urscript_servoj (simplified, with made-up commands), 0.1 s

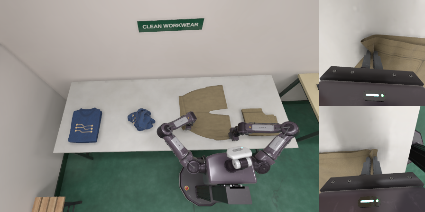R joints -53 140 37 132 -52 4 80, 349 -192 15, 0 0 -100, -100 -1 0, 7. L joints 112 42 -126 109 -64 9 64, 453 200 15, 0 -1 -100, 100 1 0, 7. Torso joints 639. Base. Camera -62 402 1554, 44 4 -90, 0 -100 -4
right: servoj([-0.9240, 2.4413, 0.6500, 2.3019, -0.9158, 0.0710, 1.3898])
right: rq_move(240)
left: servoj([1.9495, 0.7261, -2.2024, 1.8969, -1.1247, 0.1510, 1.1248])
left: rq_move(238)
set_torso([0.639])
set_base([0.000, 0.000, 0.0000])

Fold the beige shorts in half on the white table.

right: servoj([-0.9315, 2.4448, 0.6484, 2.2965, -0.9126, 0.0673, 1.3889])
left: servoj([1.9429, 0.7233, -2.2055, 1.8908, -1.1208, 0.1488, 1.1220])
left: rq_move(240)
set_base([0.000, 0.000, -0.0002])
